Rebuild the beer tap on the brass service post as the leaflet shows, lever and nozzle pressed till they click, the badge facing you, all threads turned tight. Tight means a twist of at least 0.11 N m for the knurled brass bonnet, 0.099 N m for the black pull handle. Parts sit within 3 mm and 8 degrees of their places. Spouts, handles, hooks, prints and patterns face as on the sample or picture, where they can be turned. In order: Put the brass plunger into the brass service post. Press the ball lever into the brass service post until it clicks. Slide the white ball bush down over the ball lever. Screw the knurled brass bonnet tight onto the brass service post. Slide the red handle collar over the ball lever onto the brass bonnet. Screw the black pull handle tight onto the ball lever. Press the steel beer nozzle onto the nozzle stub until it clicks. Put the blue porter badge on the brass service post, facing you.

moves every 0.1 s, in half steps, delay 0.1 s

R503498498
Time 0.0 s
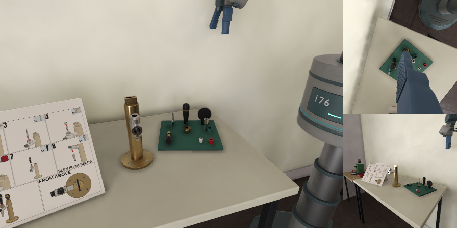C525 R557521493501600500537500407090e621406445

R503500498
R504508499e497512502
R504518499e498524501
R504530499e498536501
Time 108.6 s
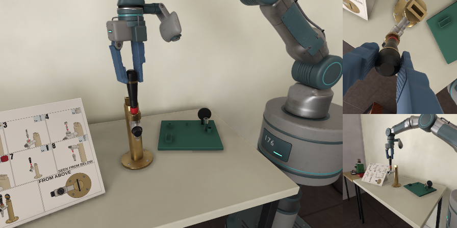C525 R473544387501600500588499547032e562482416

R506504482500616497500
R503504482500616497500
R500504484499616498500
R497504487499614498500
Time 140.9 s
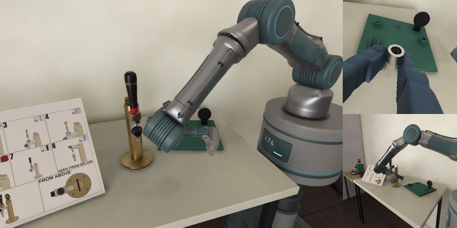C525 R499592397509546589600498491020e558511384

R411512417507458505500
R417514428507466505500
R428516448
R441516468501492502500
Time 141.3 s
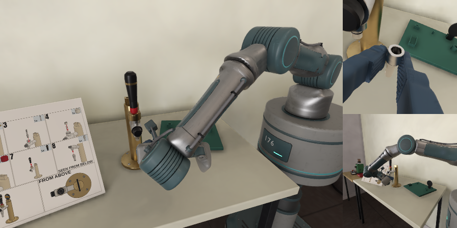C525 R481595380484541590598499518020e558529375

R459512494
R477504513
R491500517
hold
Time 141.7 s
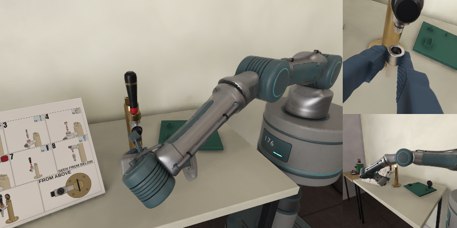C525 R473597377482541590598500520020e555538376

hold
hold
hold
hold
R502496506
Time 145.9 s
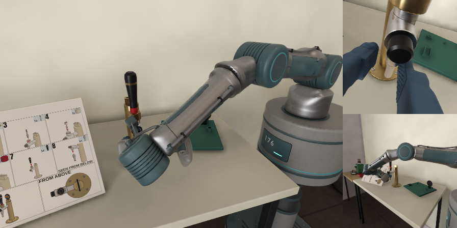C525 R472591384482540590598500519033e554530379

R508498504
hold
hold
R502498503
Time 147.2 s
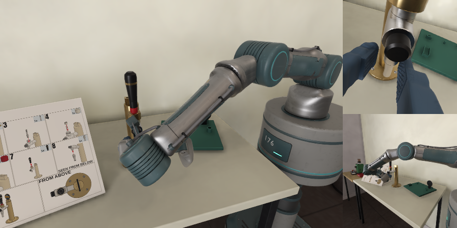C525 R472591384482540590598500519033e555529379

R510494477
R521494455497500502485
R546506461490510516500
R567518495481522533500
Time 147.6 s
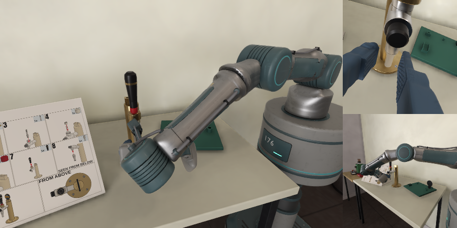C525 R476591377483542589598505517018e557530376

R575516540472538548500
R571508574465552556500
R559502591463564560500
R554498590463570560500
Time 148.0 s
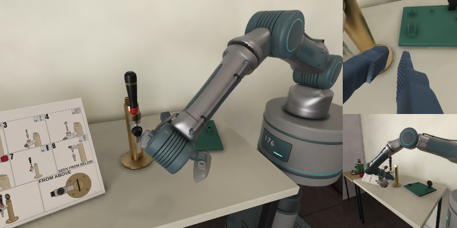C525 R491594389492556583588543480018e561507383

R550494585468574559500
R549492584471576556500
R546494581474578554500
R544494575477580551500
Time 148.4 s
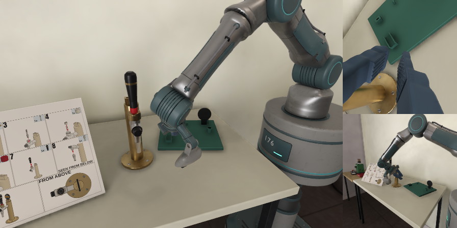C525 R501594406506572569540562432018e563489399

R542494572480582549500
R540494570483584547500
R540494570486586544500
R540494566488588543500
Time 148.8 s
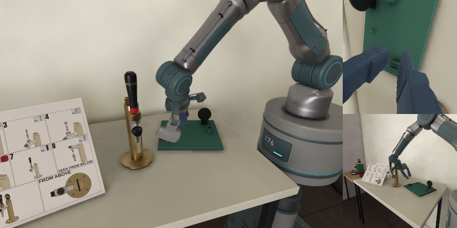C525 R510593421516584552471554421018e568478413

R538494564490588539500
R537494563493588536500
R536494561495590535500
R535492559495592532500
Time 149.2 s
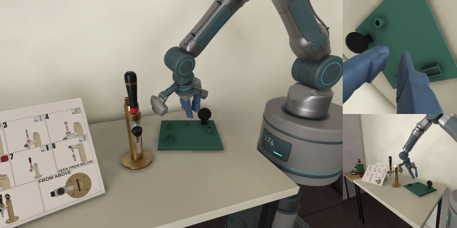C525 R517593434519592535416534457018e574469426

R535492559495592529500
R533494561495592529500
R532494559497592528500
R533494558497592525500
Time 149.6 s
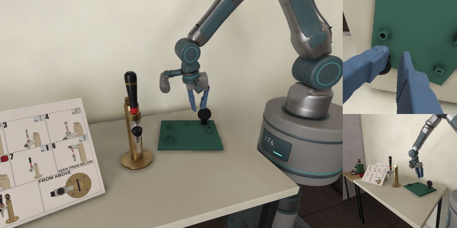C525 R524592447517597518403513520018e582463437

R532494556497592522500
R530492558499594521500
R529492556498592520500
R530494553497588518500
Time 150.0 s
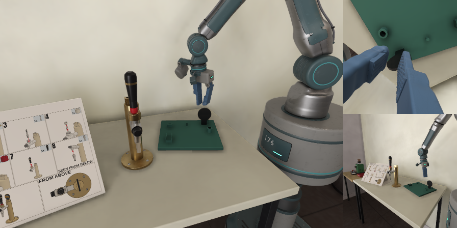C525 R530591459509599507437500578018e590459445

R527496547497582515500
R524498543497572510500
R518504529498558507500
R511510517499546506500
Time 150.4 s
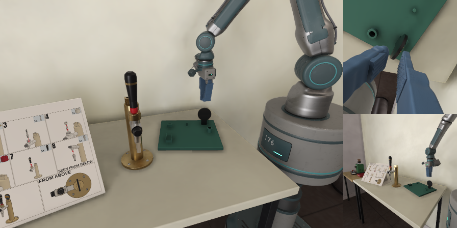C525 R535591468502600501486499599018e595457450

R505512506498534504500
R502510503500522503500
R503506500
R503500498500502500500
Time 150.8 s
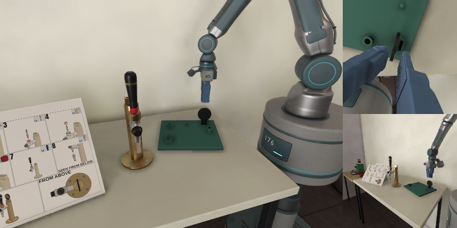C525 R535594469500600500504500600018e595457451

R503498498
hold
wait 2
R502498496
R503498495
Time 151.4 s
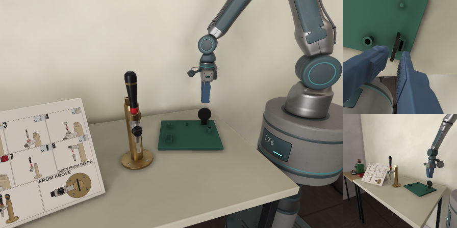C525 R535594468501600500504500600018e594457451

R503498495
hold
hold
R503520498
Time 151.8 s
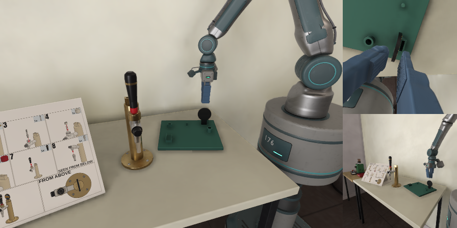C525 R535594468501600500504500600018e594457450

R503542498
R503554498500502500500
R503548498
R505538496
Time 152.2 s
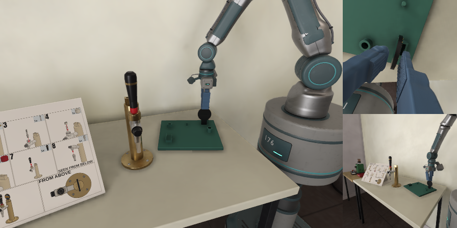C525 R535604468501600500504500600018e587461453

R505526496
R503512498
hold
hold
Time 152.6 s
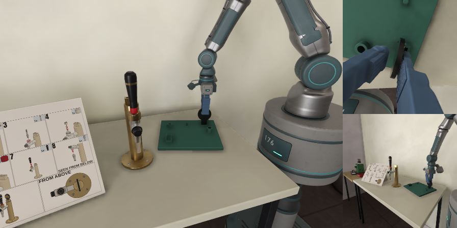C525 R535608467501600500504500600018e584463453

R503498498501500502482
R502498496
hold
hold
hold
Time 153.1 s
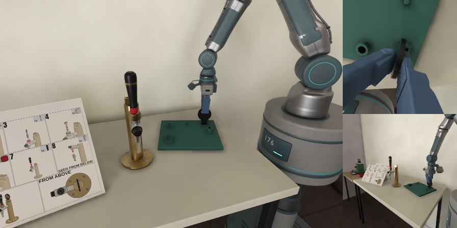C525 R535608467500600501505499600006e584463453

hold
hold
R499474496
R495452491500496500500
R485442481500478500500
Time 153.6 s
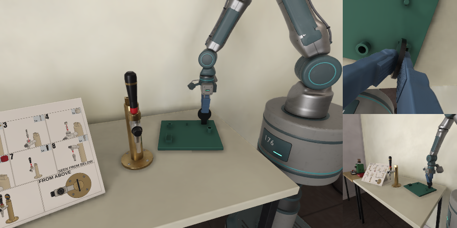C525 R535603466500600501504499600005e587461451

R473448473500458500500
R457450462500440500500
R449448451500428500500
R445448447500424500500
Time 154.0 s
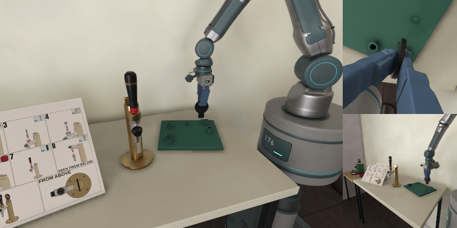C525 R528594460500600501471499596005e590459447

R444448445498424501500
R443448448498424501500
R443448448498422501500
R442448446500422500500
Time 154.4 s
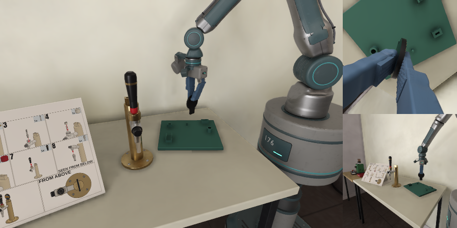C525 R515584449500600501424500565005e589459442

R442448446500424500500
R442448446498424501500
R445448447498422501500
R445448447498422501500
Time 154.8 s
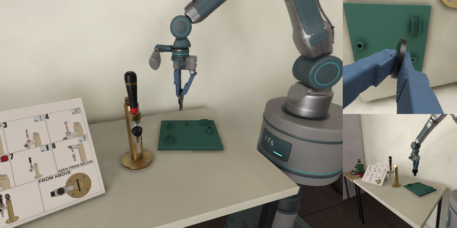C525 R502573438500600500401500514005e584461438

R443448448498424501500
R443448448498424501500
R443448448500422503500
R443448448500422503500
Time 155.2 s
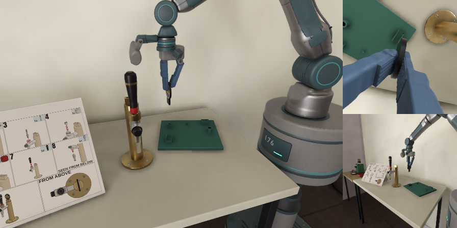C525 R490562428500600500409500458005e578465434

R443448448500422500500
R442448446500424500500
R444450445498424501500
R445448447498422501500
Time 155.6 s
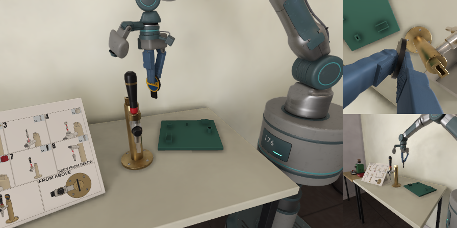C525 R477552417501600500446501416005e569473429

R445448450498424501500
R450454453500428503500
R455464459501434502500
R469482471500446500500
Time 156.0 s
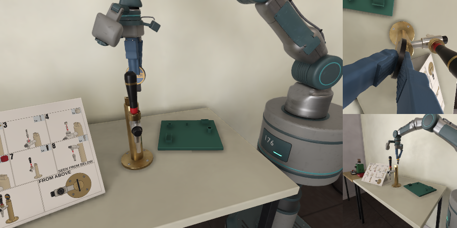C525 R465542406500600500497500400005e557486423

R482502481500456500500
R494512492498468501500
R502512499498480501500
R504508502500490500500
